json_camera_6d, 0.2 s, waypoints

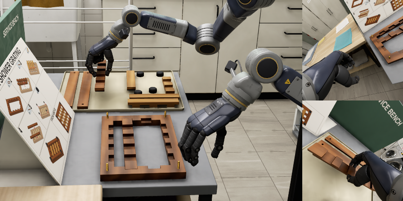R -185 -102 1677, -1 91 41, -100 2 -7, 28, tips 15 24 124, 24 68 125, 6 68 125, -10 41 58, -21 41 53. L 114 119 1018, -2 91 41, 98 -8 21, 41, tips 15 -19 124, 21 -75 125, 4 -75 125, -12 -75 122, -27 -78 109. Base. Camera 1545, 2 -91 -41
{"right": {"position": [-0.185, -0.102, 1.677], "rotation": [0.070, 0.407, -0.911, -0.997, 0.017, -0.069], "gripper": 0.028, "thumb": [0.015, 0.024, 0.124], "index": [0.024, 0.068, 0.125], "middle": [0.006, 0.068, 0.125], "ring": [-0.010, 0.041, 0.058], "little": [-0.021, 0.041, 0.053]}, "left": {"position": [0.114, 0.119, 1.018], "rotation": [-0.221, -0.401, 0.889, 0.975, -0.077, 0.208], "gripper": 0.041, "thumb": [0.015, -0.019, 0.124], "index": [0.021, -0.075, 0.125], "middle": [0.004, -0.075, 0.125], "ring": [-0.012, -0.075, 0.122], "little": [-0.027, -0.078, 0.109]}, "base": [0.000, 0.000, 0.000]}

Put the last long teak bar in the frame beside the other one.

{"right": {"position": [-0.185, -0.102, 1.676], "rotation": [0.069, 0.408, -0.910, -0.998, 0.016, -0.069], "gripper": 0.014, "thumb": [0.016, 0.031, 0.122], "index": [0.023, 0.064, 0.124], "middle": [0.006, 0.065, 0.124], "ring": [-0.011, 0.042, 0.057], "little": [-0.021, 0.041, 0.052]}, "left": {"position": [0.114, 0.119, 1.018], "rotation": [-0.221, -0.402, 0.889, 0.975, -0.076, 0.208], "gripper": 0.041, "thumb": [0.015, -0.018, 0.124], "index": [0.021, -0.075, 0.125], "middle": [0.004, -0.075, 0.125], "ring": [-0.012, -0.075, 0.122], "little": [-0.027, -0.077, 0.109]}, "base": [0.000, 0.000, 0.000]}
